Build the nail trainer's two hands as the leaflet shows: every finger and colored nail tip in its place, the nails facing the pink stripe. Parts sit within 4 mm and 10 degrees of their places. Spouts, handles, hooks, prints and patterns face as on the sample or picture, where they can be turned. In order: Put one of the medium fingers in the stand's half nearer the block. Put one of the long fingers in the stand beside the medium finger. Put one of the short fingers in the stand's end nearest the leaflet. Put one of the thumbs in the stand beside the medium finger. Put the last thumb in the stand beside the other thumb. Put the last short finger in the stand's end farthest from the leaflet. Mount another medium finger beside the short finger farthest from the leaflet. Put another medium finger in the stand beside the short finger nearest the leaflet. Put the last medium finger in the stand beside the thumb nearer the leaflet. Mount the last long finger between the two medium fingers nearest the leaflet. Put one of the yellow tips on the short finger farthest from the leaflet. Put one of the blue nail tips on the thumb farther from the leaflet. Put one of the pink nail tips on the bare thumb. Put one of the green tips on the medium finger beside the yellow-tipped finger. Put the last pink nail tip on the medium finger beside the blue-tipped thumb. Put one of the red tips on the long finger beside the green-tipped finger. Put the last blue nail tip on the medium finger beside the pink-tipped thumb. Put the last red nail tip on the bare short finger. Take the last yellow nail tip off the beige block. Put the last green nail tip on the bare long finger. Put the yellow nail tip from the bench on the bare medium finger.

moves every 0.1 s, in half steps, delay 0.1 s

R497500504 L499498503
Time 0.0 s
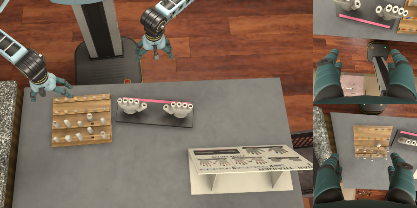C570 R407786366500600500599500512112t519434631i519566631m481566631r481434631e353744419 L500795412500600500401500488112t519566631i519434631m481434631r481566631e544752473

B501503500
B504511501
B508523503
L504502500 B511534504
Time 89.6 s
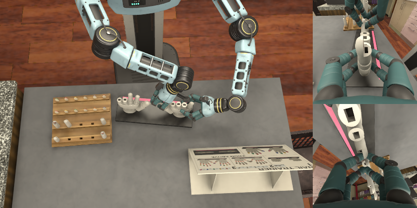C570 R503829374455589494476482405001t518493630i519511631m481505630r481496630e458762405 L532841372409540507508500600021t519518629i519481630m481481630r481518630e589794441

R507512501
hold
Rt501528482i500459468
hold
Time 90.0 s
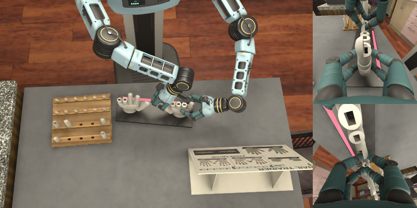C570 R503830375455589494476481405002t518493630i519511631m481505630r481496630e459762405 L532841372409541507508500600021t519518629i519481630m481481630r481518630e589794440

R505510502
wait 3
R503506501t500515493i500476487m500480488r500520488 L499500503t499488496i501521491m501521491r501480491
R498502501t500499500i500499500m500499500r500499500 L499498503t500501500i500501500m500501500r500501500
Rt500498500i500502500m500502500r500498500 Lt500502500i500498500m500498500r500502500
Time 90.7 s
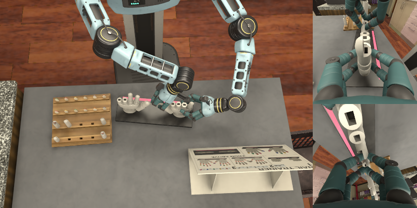C570 R503830375455589494476481405003t517493630i519512632m481505630r481495630e459762405 L532841372409541507508500600023t519519629i519480630m481480630r481519630e589794441

R497500499t500496500i500504500m500504500r500496500 Lt500504500i500496500m500496500r500504500
R497496499t501491500i500507499m500510500r500492500 Lt500511501i500489500m500489500r500511501
R495492498t501490501i500507499r500491501 L502496504t500516501i500485500m500485500r500515501
R491476500t501490501i500503500m500508501r500492501 L517490502t500512501i500489500m500489500r500512501
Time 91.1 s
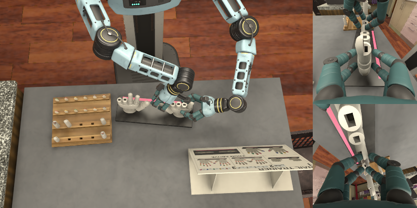C570 R503830374455589494477482404017t518485630i519518631m481513630r481487630e458762405 L533841372409541507508500600043t519529630i519471631m481471631r481528631e590794441

R485460501t501492501 L537480500
R479438503t501498500m500503500r500497500 L556472499r500503500
R471424502t500502500i500499500m500502500 L567466497
R450412496e453440494 L572464497e504474491
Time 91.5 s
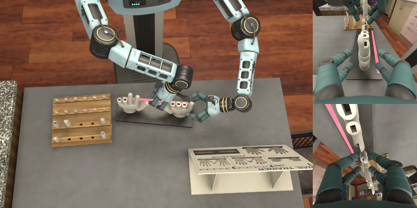C570 R501822374455589494477482405023t519480631i519519632m481517631r481483631e454757404 L540837371409541507508500600054t519535631i519465631m481465631r481534631e591792441

R427408488501498502500t500505500i500496499m500498500r500502500e434430495 L567464502497502499500
R395414475501494502500t500502499i500493498m500495499r500505499e409428495 L552458515488506495500
R372424465502492504500t500509497i500483494m500485495r500515495 L534454529477510492500
R356440458502490504500t500503499i500495499m500496499r500504499 L517454536466514487500
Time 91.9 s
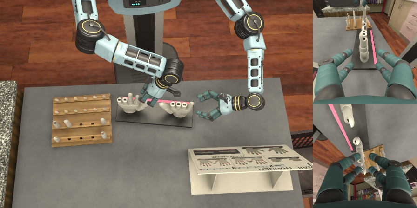C570 R487808371455589493479482404011t519485630i519512630m481513630r481487630e441746403 L550831372410543507510505599054t519535631i519465631m481465631r481535631e596788443

R348452456503490505500t500508498i500490496m500490496r500510496 L507460537460516485500
R346464452503490505500t500497502i500507503m500506503r500493503 L500466534457518485500
R342472450503490505500 L497470531459520484500t500506500i500494500m500494500r500506500
R341480448503488505500 L496472530458522482500t500518500i500482500m500482500r500518500
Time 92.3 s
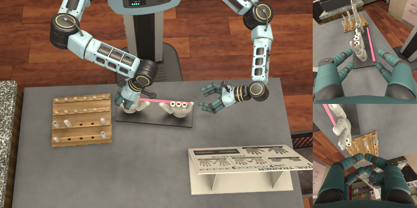C570 R463801363454588491485482403008t519487630i519511630m481511630r481488630e421742405 L551825378414551504520526594056t519536631i519464631m481464631r481536631e603784451

R341486448501488506500m500504501 L496472530458524482500t500529500i500471500m500471500r500529500
R341494448501488506500e407502530 L496472530458524482500t499522501i500475500m500475500r500526500
R341498448501490506500 L496472530461526483500t499514500i500483500m500483500
R341506448503490505500i500501500 L496472530461526483500
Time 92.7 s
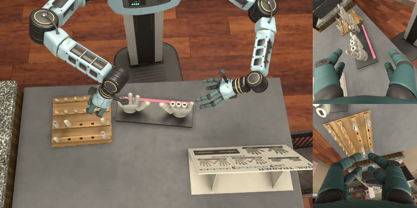C570 R438799355453587489492483402013t519485631i519514631m481515631r481485631e405742410 L551821382420560502535544583111t518564631i519436631m481437631r481564631e608781457

R343514447503488505500 L496474530463526482500
R343524447503488505500 L496474530463526482500t500501500
R346534448501488506500 L494474531463528482500
R352548451500490504500 L494474531464530481500
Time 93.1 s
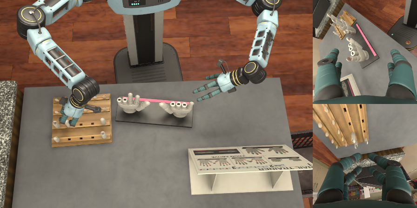C570 R413802346452587488498485401014t519485631i519515631m481515631r481485631e394746414 L551817387427568499551556565112t518566631i519434631m481434631r481566631e611778461

R366562455500492504500 L494474531466530480500e511476517
R397576465500494504500e484532504 L496474530466530480500
R430584477 L494474531466530480500
R462584489 L494474531467532482500
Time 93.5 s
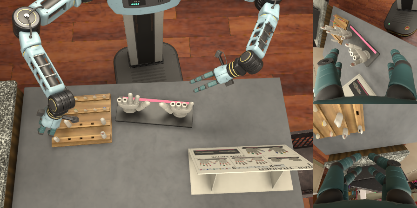C570 R395813340451586487502486401014t519485631i519515631m481515631r481485631e390751416 L550813391435576497567560544112t518566631i519434631m481434631r481566631e613774465

R483580498498498501500 L494474531469534481500
R494570501 L496474530471534480500
R499560503 L494476531470534478500
R499542503e502526495 L494476531471534477500
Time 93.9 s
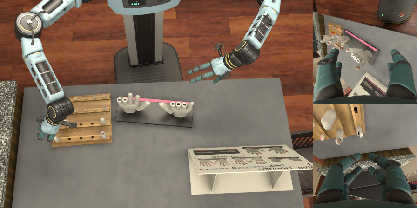C570 R393825339450586486502486401014t519485631i519515631m481515631r481485631e391755414 L549810396443582494580557520112t518566631i519434631m481434631r481566631e614772468

R499528503e500526496 L492476532471536477500
R499514503e499518498 L492474532472536479500
L492476532474536478500
L494476531476536477500
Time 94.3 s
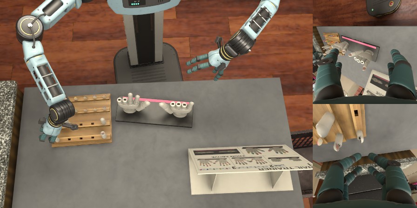C570 R393829339450586486502485401014t519485631i519515631m481515631r481485631e391758414 L548806400452587491588548494112t518566631i519434631m481434631r481566631e615770470

L494476531476538477500
L493476529479538478500
L493476529479536478500
L494484522486526483500
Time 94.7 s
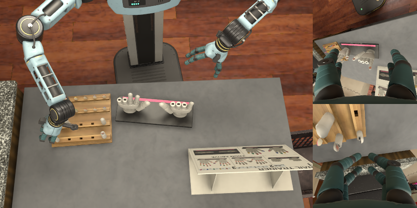C570 R393829339450586486502485401014t519485631i519515631m481515631r481485631e391758414 L548802405461591488589534470112t518566631i519434631m481434631r481566631e615768471

hold
hold
hold
hold
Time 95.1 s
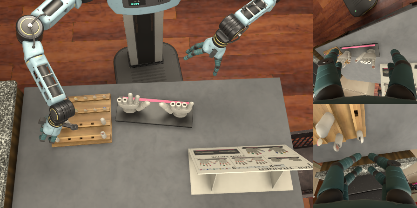C570 R393829339450586486502485401014t519485631i519515631m481515631r481485631e391758414 L547801406465593487589529464112t518566631i519434631m481434631r481566631e615768470

hold
hold
R500498504
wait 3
R501516502 L498492513493512492500
R504534503 L495484521488524486500
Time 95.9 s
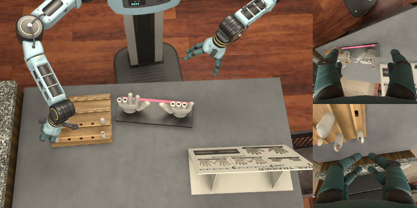C570 R393829339450586486502485401014t519485631i519515631m481515631r481485631e390759414 L547801406465593487588528463112t518566631i519434631m481434631r481566631e615768470

R504552503 L493478529483536477500
R501558502498502501500 L492476532482538476500
R501552502 L491474534484540475500
R501540502t500505500i500495500m500495500r500506500 L489474538484540475500
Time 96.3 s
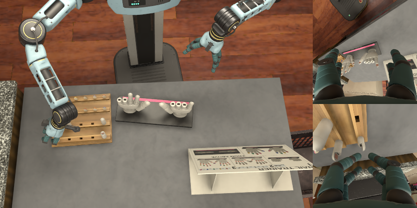C570 R393838339450585486502485401014t519485631i519515631m481515631r481485631e392762412 L546798411474595484582513444112t518566631i519434631m481434631r481566631e615766470

R502524504 L491472542488534479500
Rt500505500i500495500m500495500 L491474542491526484500
Rt500505500i500495500m500495500r500506500 L491480534495514491500
R499500503t500505500i500499500m500495500r500506500 L495488523497508495500
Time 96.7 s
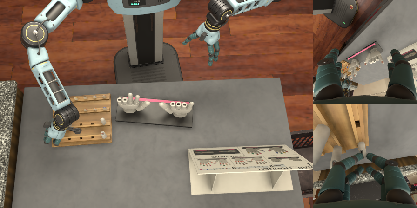C570 R394841339450585486502485401004t519490631i519511631m481510631r481491631e393763412 L545794417481596481572501431112t518566631i519434631m481434631r481566631e615764469

Rt500500499m500495500
Rt500506497i500491496m500493497r500507496
Rt500516492i500473486m500478487r500523486
R499498503t500525485i500462473m500466474r500535473
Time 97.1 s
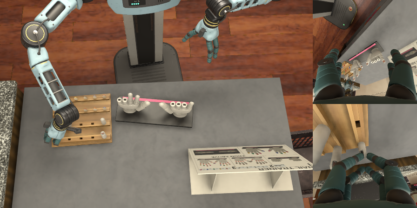C570 R393841339450585486502485401001t519492631i519510631m481506631r481495631e393763412 L545793418482597481571500430112t518566631i519434631m481434631r481566631e615764469

R499488503t500528482i500459468m500463469r500537468
R499478503t500527482
R501460502
R501448502r500536469
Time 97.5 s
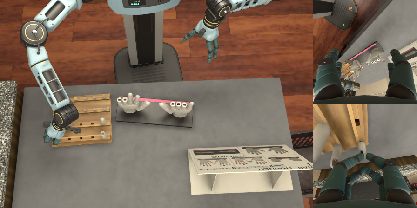C570 R393839339450585486502485401000t519493630i519509631m481505630r481496630e392762412 L545793418482597481571500430112t518566631i519434631m481434631r481566631e615764469

R501442502t500526483
R501446502
R499462503
hold
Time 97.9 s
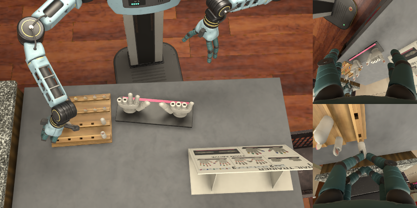C570 R393830339450585486502485401000t519493630i519509631m481505630r481496630e391759414 L545793418482597481571500430112t518566631i519434631m481434631r481566631e615764469

hold
R501496502
hold
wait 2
R510486510
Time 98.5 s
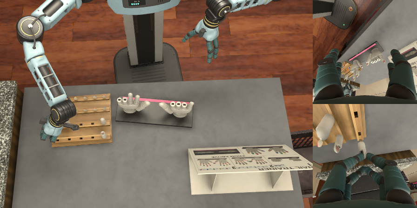C570 R393829339450585486502485401000t519493630i519509631m481505630r481496630e391759414 L545793418482597481571500430112t518566631i519434631m481434631r481566631e615764469

R527472520
R555456538500500496500
R583450555499500494500 L500498504
R605448570500502491500e498468508
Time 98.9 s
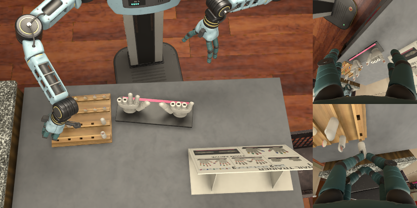C570 R399825343451586486502484401000t519493630i519509631m481505630r481496630e389757415 L545793418482597482571500430112t518566631i519434631m481434631r481566631e615764469

R617450577499504489500
R623454583499504489500
R626458584499504489500 L501500502
R627462586500504488500t500525484i500460467
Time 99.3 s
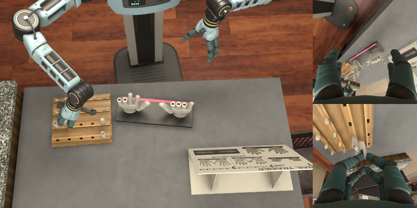C570 R417818354455588485500483401000t519494630i519509631m481505630r481496630e390752416 L545793418482597482571500430112t518566631i519434631m481434631r481566631e615764469

R628466585499504487500
R628470585499504487500
R626476584499504487500
R615484576e554480473
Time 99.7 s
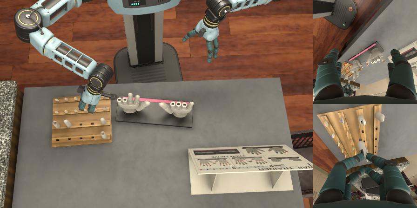C570 R438812367461591484497482402000t519494630i519509631m481505630r481496630e395749413 L545793418482597481571500430112t518566631i519434631m481434631r481566631e615764469

R600494566501502493500
R577506549
R555514534502500495500
R531518519
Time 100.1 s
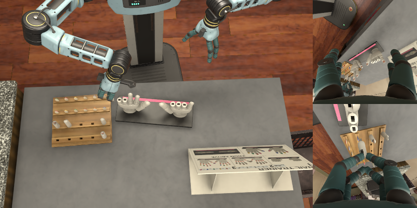C570 R454811377463592485495482402000t519494630i519509631m481505630r481496630e403747409 L545793418482597481571500430112t518566631i519434631m481434631r481566631e615764469

R514516508501500497500t499520489i500465475m500469478r500531477
Rt499515493i500472482m500477485r500524485
Rt499511496i501478488m500483490r500518490
hold
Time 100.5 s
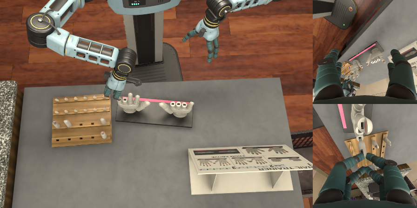C570 R457814378465592485495482402000t518493630i519509631m481505630r481496630e404748408 L545793418482597481571500430112t518566631i519434631m481434631r481566631e615764469

R499500503t500512495
hold
hold
hold
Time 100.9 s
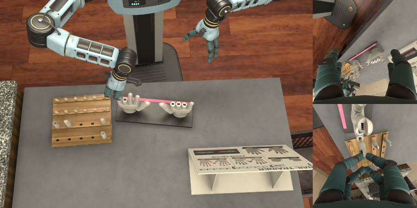C570 R457814378465592485495482402000t518492631i519509631m481506630r481496630e404748408 L545793418481597481571500430112t518566631i519434631m481434631r481566631e615764469

hold
R499498503502506499500
R499498503504514498500
R497498504504520495500
R497498504506522494500
R496498502506522494500
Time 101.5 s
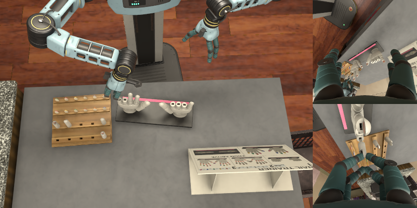C570 R457814378465593489488484402000t518492631i519509631m481506630r481496630e404749408 L545793418481597481571500430112t518566631i519434631m481434631r481566631e615764469

R497498504504520495500
R499502503504514498500
R499506503
R501510502
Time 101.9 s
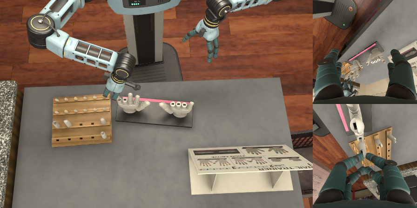C570 R457814379466594495477487403000t518492631i519509631m481506630r481496630e405749407 L545793418482597481571500430112t518566631i519434631m481434631r481566631e615764469

R501512502
R501514502
R501514502
R501512502
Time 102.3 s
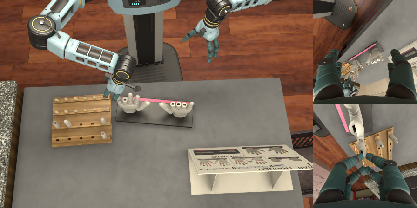C570 R457816378466594496477487404000t518493631i519509631m481506630r481496630e405750407 L545793418481597481571500430112t518566631i519434631m481434631r481566631e615764469

Rt501515492i500474484m500478486r500522486
Rt501518490i500470480m500474483r500526482
Rt501520489i500466477m500471480r500529479
Rt500522487i500463473m500468476r500532475
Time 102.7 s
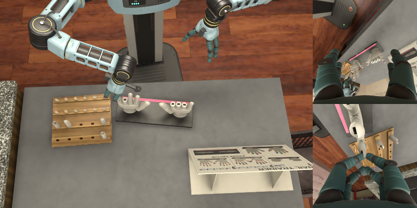C570 R457817378466594495477487404000t518493630i519509631m481506630r481496630e405750407 L545793418482596481571500430112t518566631i519434631m481434631r481566631e615764469

Rt500524485i500460469m500465472r500535471
Rt500525484i500459467m500464470r500536469
hold
R499508503
R499514503
R502520504
R502526504
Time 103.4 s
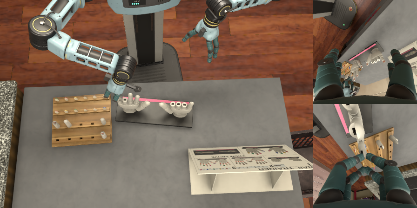C570 R458817378467594495477487404000t518494630i519509631m481505630r481496630e405751407 L545793418482596481571500430112t518566631i519434631m481434631r481566631e615764469

R502528504
R502532504t501526483i500460468
R502534504
R502538504
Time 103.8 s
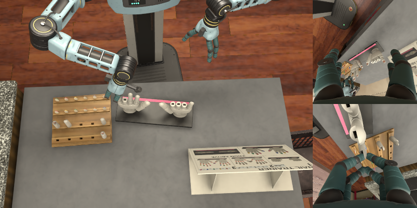C570 R458819379467594495476486404000t518495629i519510631m481505630r481496630e406752406 L545793418482596481571500430112t518566631i519434631m481434631r481566631e615764469

R501534502
hold
hold
hold
